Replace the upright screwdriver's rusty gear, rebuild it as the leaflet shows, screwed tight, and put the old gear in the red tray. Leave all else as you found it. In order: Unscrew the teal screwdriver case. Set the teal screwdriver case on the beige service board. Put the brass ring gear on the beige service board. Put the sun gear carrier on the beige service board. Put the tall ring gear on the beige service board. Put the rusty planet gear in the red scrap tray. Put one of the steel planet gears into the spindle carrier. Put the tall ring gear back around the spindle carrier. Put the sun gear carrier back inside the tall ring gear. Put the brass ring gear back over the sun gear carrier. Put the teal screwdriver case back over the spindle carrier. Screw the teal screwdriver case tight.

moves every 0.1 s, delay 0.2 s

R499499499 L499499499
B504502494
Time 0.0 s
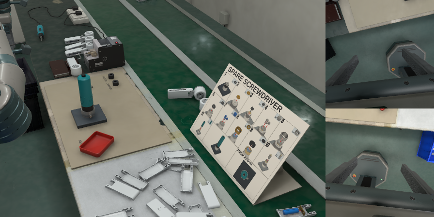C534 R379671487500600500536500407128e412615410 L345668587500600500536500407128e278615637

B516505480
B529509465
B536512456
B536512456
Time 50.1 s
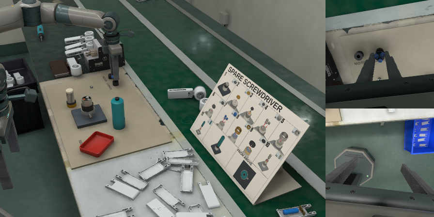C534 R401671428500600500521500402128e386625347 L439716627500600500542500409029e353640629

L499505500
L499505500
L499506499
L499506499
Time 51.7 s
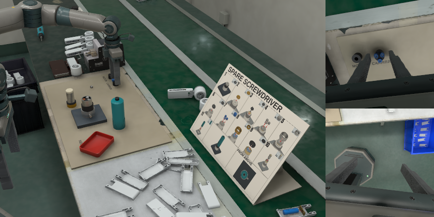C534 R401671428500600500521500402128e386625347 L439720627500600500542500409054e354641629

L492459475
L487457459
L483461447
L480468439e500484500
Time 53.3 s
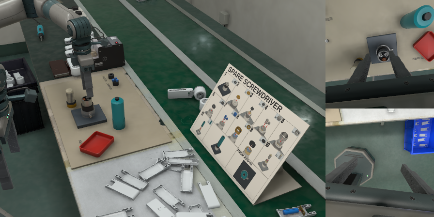C534 R401671427500600500521500402128e386625347 L421699562500600501542500409054e361629623

L498500498
hold
hold
hold
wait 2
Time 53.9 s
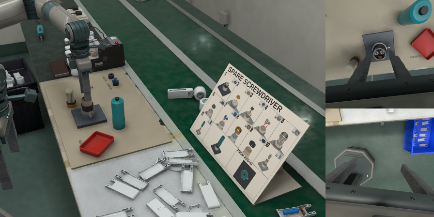C534 R401671427500600500521500402128e386625347 L420699561500600500542500409054e361630622

hold
hold
L499500501
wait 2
L499505501
L499511501
L499516500
L499516500
L499511500
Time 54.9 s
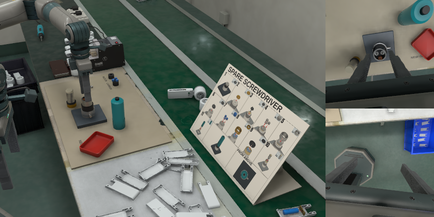C534 R401671427500600500521500402128e386625347 L420701561500600500542500409054e361630623

L499506500
hold
hold
hold
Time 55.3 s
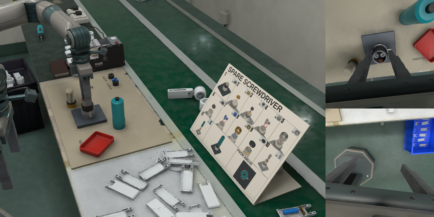C534 R401671427500600500521500402128e386625347 L420705561500600500542500409054e362633623

L499499500500500500474
hold
hold
hold
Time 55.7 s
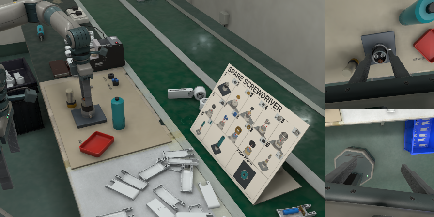C534 R401671427500600500521500402128e386625347 L420705561500600500542500409039e362633623

L499497501
L499484501
L500471502
L506463506
L514465513
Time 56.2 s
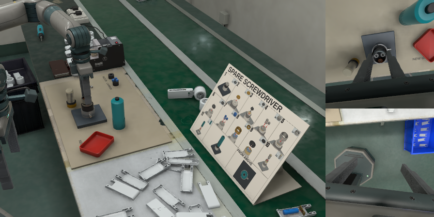C534 R401671427500600500521500402128e386625347 L420703561500600500542500409039e362633623

L527479524e503490496
L537497533e505499495
L541517537e508508493
L540532536
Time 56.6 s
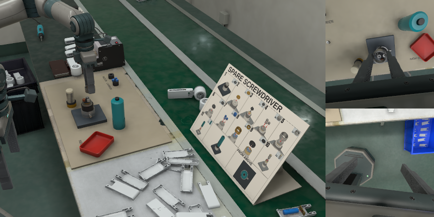C534 R401671427500600500521500402128e386625347 L425694565500600500542500409039e362628622

L535544532
L528553527
L520557520
L513557513
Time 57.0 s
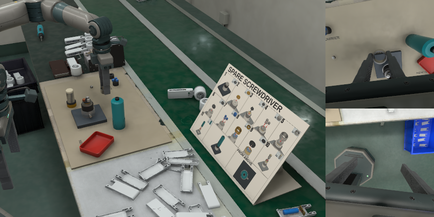C534 R401671427500600500521500402128e386625347 L438704576499600499542500409039e364632620

L507547507
L502534503e504518495
L500519501e502509497
L499509500e503504497
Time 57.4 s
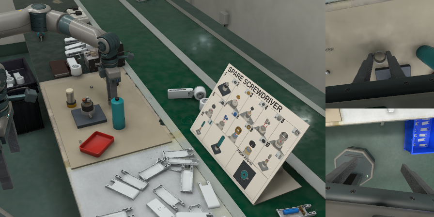C534 R401671428500600500521500402128e386625347 L442721581499600500542500409039e366641618

hold
hold
hold
hold
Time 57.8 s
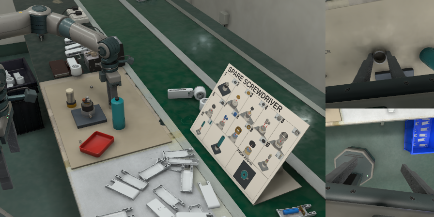C534 R401671427500600500521500402128e386625347 L442724581500600500542500409039e366643618

L499500500500500500515
hold
hold
hold
L499494500
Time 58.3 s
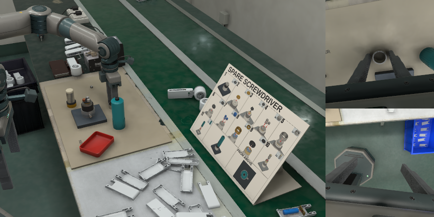C534 R401671427500600500521500402128e386625347 L442724581500600500542500409054e366643618

L499485500
L497471499
L493455496
L486444490
L477441483e494470506
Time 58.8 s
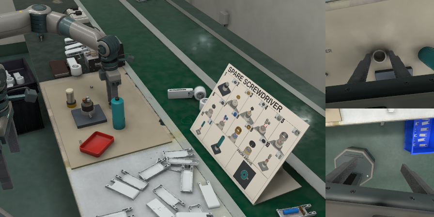C534 R401671427500600500521500402128e386625347 L442719580500600500542500409054e366640618

L468446475e491472508
L460454469e490473508
L453466464
L449479461
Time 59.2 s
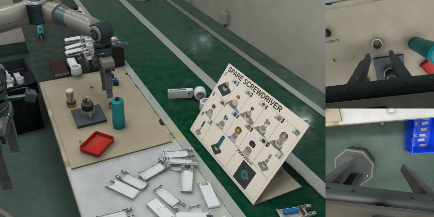C534 R401671427500600500521500402128e386625347 L435702575501600500542500409054e363631621

L452494464
L461509471
L474515481
hold
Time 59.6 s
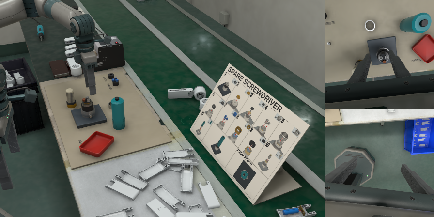C534 R401671427500600500521500402128e386625347 L423695564501600501542500409054e361628623

L493507495
L497502498
hold
hold
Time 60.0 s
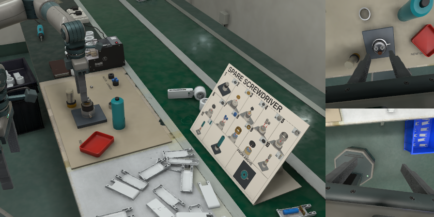C534 R401671427500600500521500402128e386625347 L417699559500600500542500409054e361630623

hold
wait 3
L499504501500500500470
L499508501
L499511501
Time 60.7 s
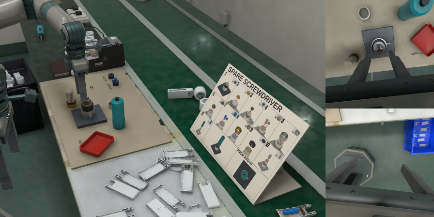C534 R401671427500600500521500402128e386625347 L416699559500600500542500409054e361630623

L499511500
L499508500
hold
hold
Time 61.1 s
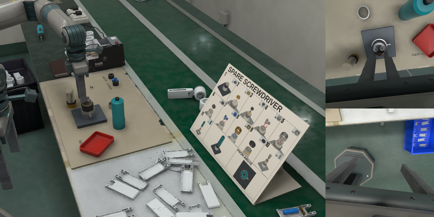C534 R401671427500600500521500402128e386625347 L416703559500600500542500409024e361632623

hold
hold
L499499500500500500485
hold
hold
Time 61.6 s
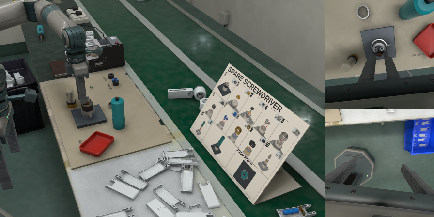C534 R401671427500600500521500402128e386625347 L416704559500600500542500409019e361632623

hold
L499491501
L499477501
L502469494
L506469483e512483487
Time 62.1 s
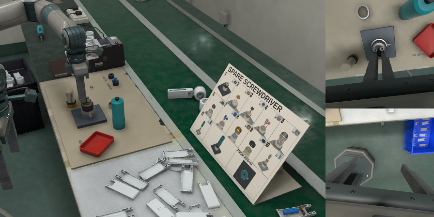C534 R401671427500600500521500402128e386625347 L416703559500600500542500409010e361631623

L511478467e524486474
L517491452e533493464
L521503442e538499456
L523511438e540505450
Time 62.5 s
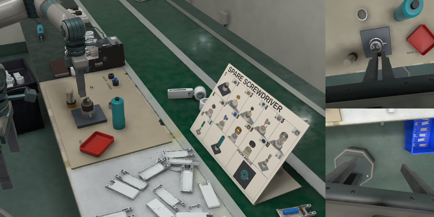C534 R401671428500600500521500402128e386625347 L419694553500600500542500409010e367627617

L523518438e538509448
L522524439
L520531442
L519538446
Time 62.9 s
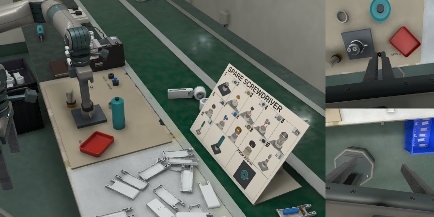C534 R401671427500600500521500402128e386625347 L426697536499600500542501409010e376627605

L515542456
L511542469
L506534482
L503521492
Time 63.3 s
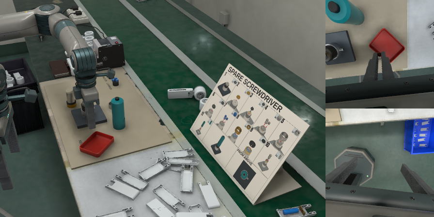C534 R401671427500600500521500402128e386625347 L432708519499600501542501409010e386634589

hold
hold
L499500500499500499500
hold
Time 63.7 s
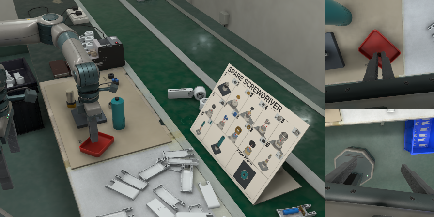C534 R401671427500600500521500402128e386625347 L434717515499600500542501409010e388640585

hold
hold
L499507501e500502499
L499515501
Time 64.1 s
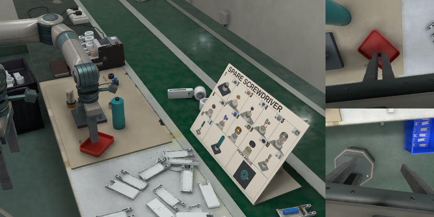C534 R401671427500600500521500402128e386625347 L434717514500600500542500409010e388640585

L498520501
L498520501
L499513501
hold
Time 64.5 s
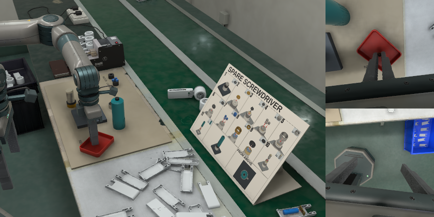C534 R401671427500600500521500402128e386624347 L434721514500600500542500409010e388641585

hold
hold
hold
L499500500500500500514
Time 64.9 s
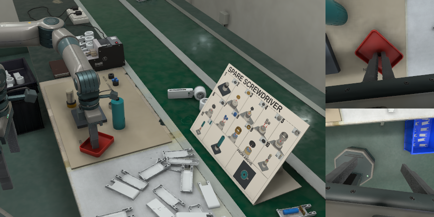C534 R401671427500600500521500402128e386624347 L434724515500600500542500409010e388643585

hold
hold
hold
L499497500
L499487501
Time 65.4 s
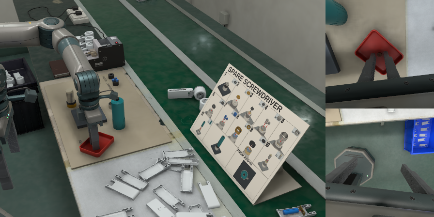C534 R401671427500600500521500402128e386624347 L434724514500600500542500409025e388643585

L499473502
L497457510
L495447521
L492447537
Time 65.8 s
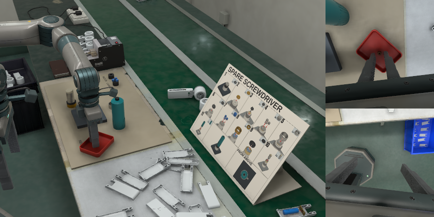C534 R401671427500600500521500402128e386624347 L434718515500600500542500409024e388640586

L488454550e479472541
L486465561
L485473567
L484481571
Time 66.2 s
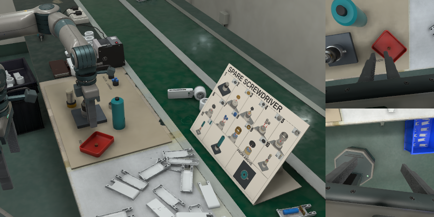C534 R401671427500600500521500402128e386624347 L432704526501600500542499409024e384633594

L484486572
L483491573e461498548
L483494573e459499546
L483498574e458501543
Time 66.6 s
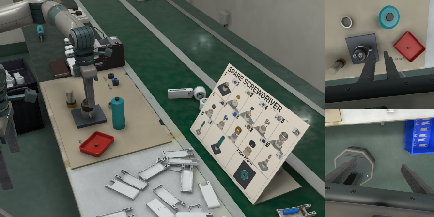C534 R401671427500600500521500402128e386625347 L426698550501600499542499409024e369629615

L483502574e458502539
L483505573
L484507573
L484510572
